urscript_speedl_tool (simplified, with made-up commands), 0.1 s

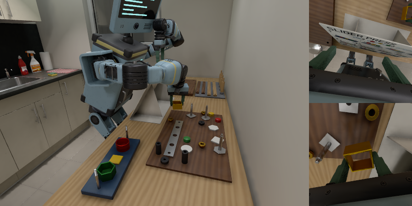R 121 390 899, -1 98 21, -100 0 -4, 53. L 34 167 1133, 0 100 0, -29 0 -96, 110. Base. Camera 478, -1 39 92, 100 3 0

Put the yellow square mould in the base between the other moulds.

right: speedl(in_tool([0.081, 0.090, -0.158, 0.01, 0.01, 0.09]), a=5)
right: rq_move(143)
left: speedl(in_tool([0.000, 0.000, 0.000, 0.00, 0.00, 0.00]), a=5)
left: rq_move(0)
set_base([0.000, 0.000, 0.00])
